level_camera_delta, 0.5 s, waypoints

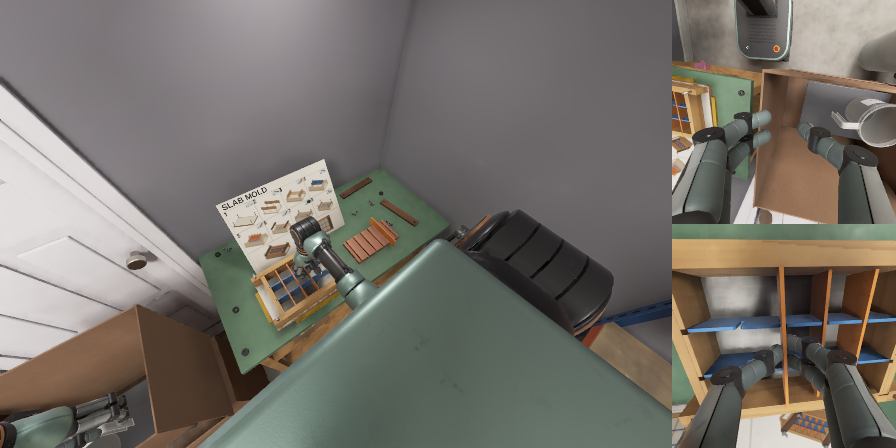R -105 760 351, -8 99 -7, -80 -10 -60, 0, tips 0 -7 145, 12 8 146, -12 8 147. L -419 546 -50, 11 99 8, -76 13 -64, 28, tips 0 23 145, 12 -22 146, -12 -22 146. Base. Camera 1687, 0 80 60, 100 0 0

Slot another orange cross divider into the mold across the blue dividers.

R500513501500500500500t500515492i500488495m500488495 L500500500500500500499t500500500i500500500m500500500 B500500500
